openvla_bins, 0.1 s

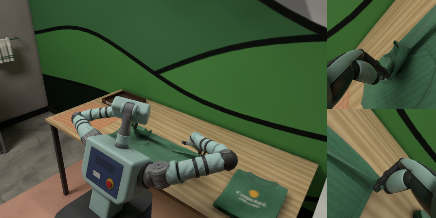R 226 285 1584, -1 88 47, 63 -36 69, 0, tips 8 41 101, 16 27 99, 2 44 107. L -193 132 1777, -1 88 47, -63 37 -69, 0, tips 10 -42 101, 17 -35 103, 3 -41 104. Base. Camera 1020, 3 -89 -45

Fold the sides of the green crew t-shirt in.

126 131 128 128 128 128 0 128 128 128 128 128 128 128 128 128 126 135 128 128 128 128 0 128 128 128 128 128 128 128 128 128 128 128 128
